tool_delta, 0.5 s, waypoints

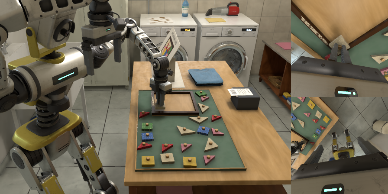R -123 305 771, 0 100 0, -56 0 -83, 110. L 69 681 1200, 0 100 0, 63 0 -77, 12. Base. Camera 743, 0 48 88, 100 1 0

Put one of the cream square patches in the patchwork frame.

R500500500 L500500505500500500488 B500500500
